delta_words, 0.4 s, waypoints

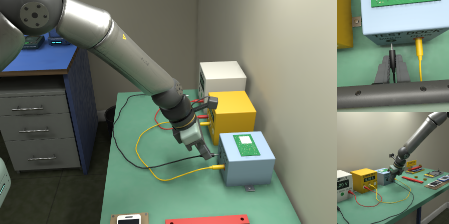R 96 574 694, 47 88 4, 7 0 -100, 10. Base. Camera 624, -1 53 85, 100 1 0

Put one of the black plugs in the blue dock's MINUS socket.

R right 20 away 1 tipaway 0 close 10 B500500500
